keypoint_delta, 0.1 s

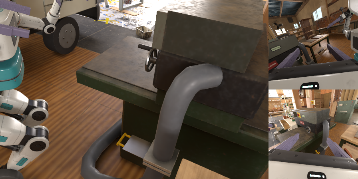R -324 245 672, 88 31 35, 30 20 -93, 128. L -287 286 1141, 40 7 -91, -91 15 -39, 128. Camera 1369, 5 58 81, 100 -8 0

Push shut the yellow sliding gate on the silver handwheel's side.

R500500500512508463488492537
